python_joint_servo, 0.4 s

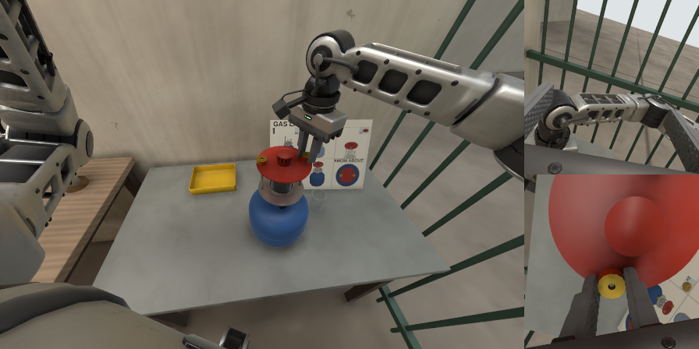R joints 93 7 -83 74 -89 98 -76, 477 17 339, 0 0 -100, 60 80 0, 25. L joints 72 46 -12 134 -91 67 30, 341 89 662, 51 -86 -7, -85 -52 5, 110. Torso joints 455. Base. Head 17 45. Camera 118 24 611, 68 20 -71, 29 -96 0
right.servo_j([1.627, 0.125, -1.450, 1.291, -1.553, 1.704, -1.327])
right.gripper.move(0.025)
left.servo_j([1.256, 0.796, -0.218, 2.331, -1.593, 1.168, 0.529])
left.gripper.move(0.110)
torso.move(0.455)
base.move(0.000, 0.000, 0.000)
head.move(0.293, 0.784)

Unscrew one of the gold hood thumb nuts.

right.servo_j([1.624, 0.123, -1.446, 1.286, -1.553, 1.709, -2.303])
right.gripper.move(0.019)
left.servo_j([1.257, 0.796, -0.219, 2.330, -1.594, 1.168, 0.529])
head.move(0.291, 0.783)
